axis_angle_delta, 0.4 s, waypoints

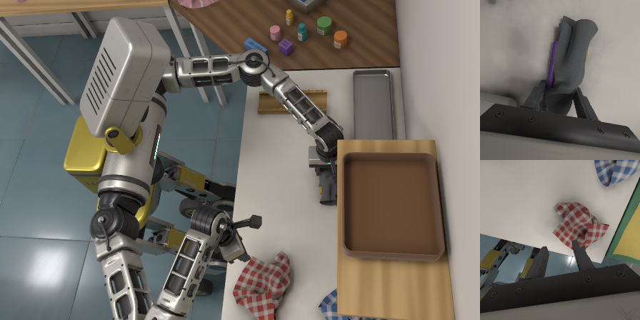R 335 -220 160, 17 0 -98, 48 -87 9, 46. L 551 71 13, 0 0 -100, -100 -1 0, 52. Base. Camera 549 -502 1222, -20 44 -88, 98 10 -17

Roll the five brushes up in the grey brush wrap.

right position: 0.0 0.0 0.0
left position: 0.0 0.0 0.0; rotation: 0.86 -0.49 0.09 0.2; gripper: 4.1
